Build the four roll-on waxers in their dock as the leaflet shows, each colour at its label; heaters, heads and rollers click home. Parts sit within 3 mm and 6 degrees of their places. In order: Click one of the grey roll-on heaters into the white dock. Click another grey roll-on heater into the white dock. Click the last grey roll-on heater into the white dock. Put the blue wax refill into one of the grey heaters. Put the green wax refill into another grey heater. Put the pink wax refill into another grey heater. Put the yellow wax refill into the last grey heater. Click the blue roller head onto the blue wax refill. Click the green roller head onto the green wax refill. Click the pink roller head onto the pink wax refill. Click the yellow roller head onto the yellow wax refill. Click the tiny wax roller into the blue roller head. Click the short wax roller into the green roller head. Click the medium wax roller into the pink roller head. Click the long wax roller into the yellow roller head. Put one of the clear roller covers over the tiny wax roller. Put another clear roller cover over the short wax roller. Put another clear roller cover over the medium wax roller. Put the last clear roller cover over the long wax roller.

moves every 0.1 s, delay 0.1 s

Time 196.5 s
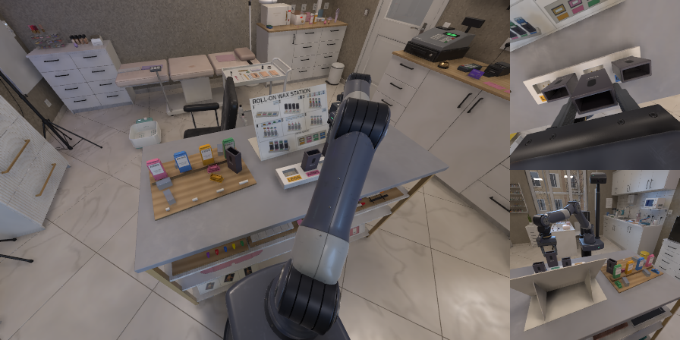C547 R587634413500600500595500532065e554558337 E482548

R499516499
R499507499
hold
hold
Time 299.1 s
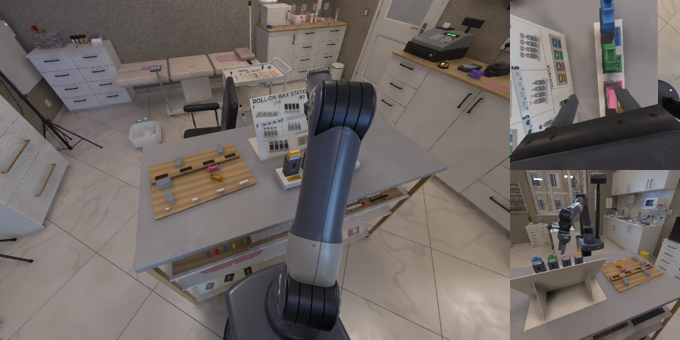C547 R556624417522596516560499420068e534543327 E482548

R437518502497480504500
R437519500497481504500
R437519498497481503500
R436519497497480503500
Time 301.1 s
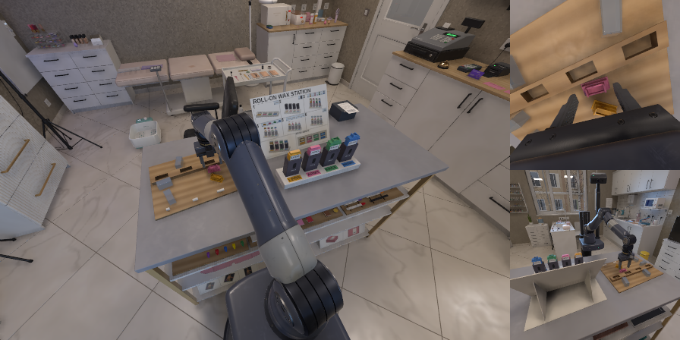C547 R452663408500600500595500530068e489568340 E482548

hold
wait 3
R502499500
hold
R502498499
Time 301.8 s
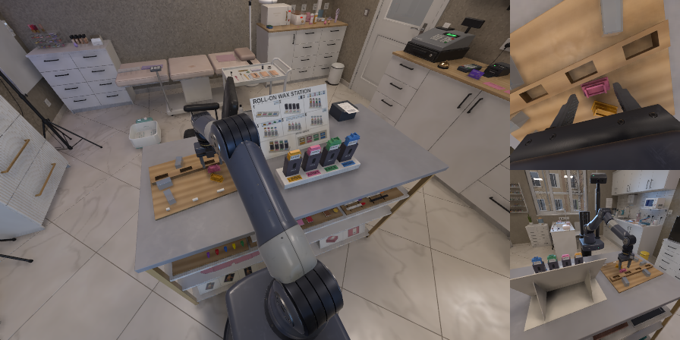C547 R452663408500600500595500530068e489569340 E482548

hold
R501499499
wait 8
R501500499
R501501499
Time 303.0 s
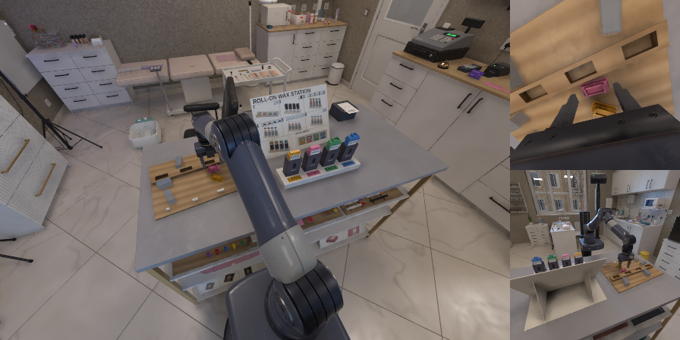C547 R452663408500600500595500530068e489568340 E482548

R501503499500499500500
R501504500
R501505500
R501505499
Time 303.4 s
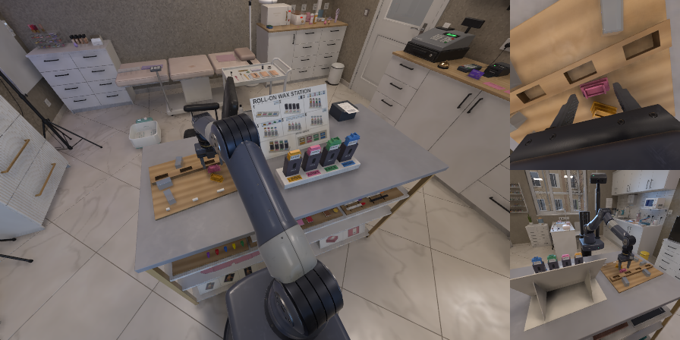C547 R452665408500600500595500531068e489569341 E482548

R501505499
R501505499
R501505499
R501504499
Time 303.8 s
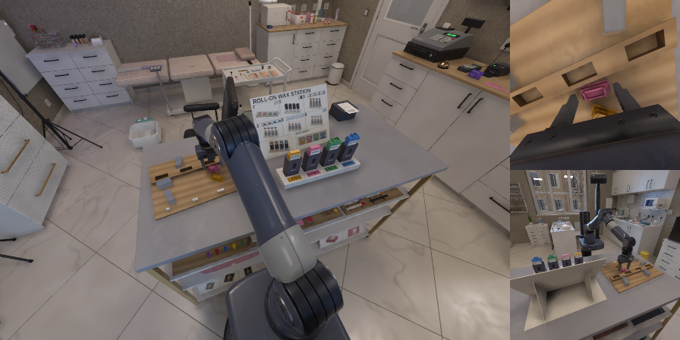C547 R452667408500600500595500531068e489570341 E482548

R500504500
R500505500
R501505500
hold
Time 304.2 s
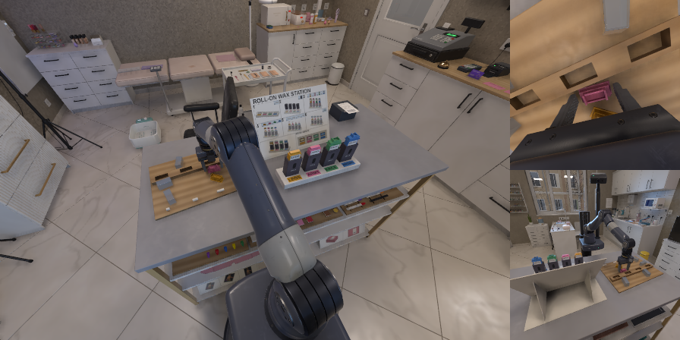C547 R452669408500600500595500531068e488572342 E482548

hold
R501500499
hold
R501499499
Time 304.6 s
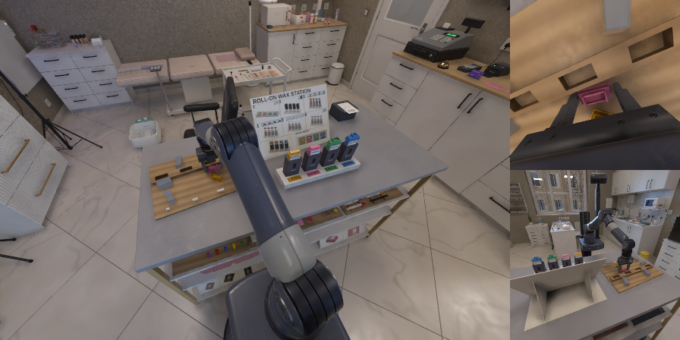C547 R452670408500600500595500531068e488572342 E482548

hold
R501499499500500500460
R501499499500500500460
R501499499500500500460
R501499499500500500460
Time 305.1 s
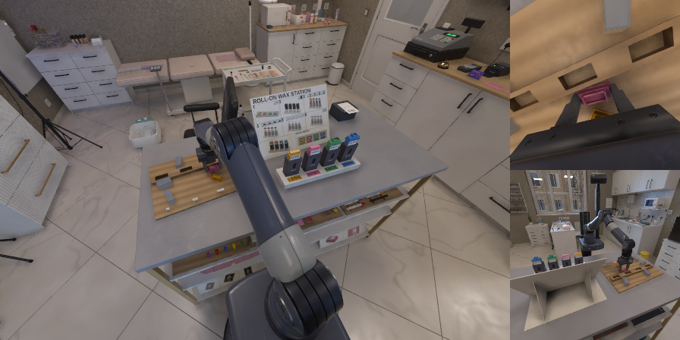C547 R452670408500600500595500531053e488572342 E482548

R501499500500500500490
R501499500500500501490
R501499499500500501490
R501499499
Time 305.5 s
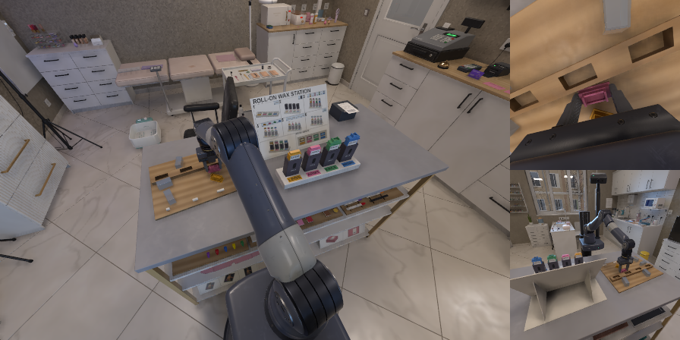C547 R452670408500600500595500531053e488572342 E482548

hold
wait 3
R504490499
R510480499
R524475499
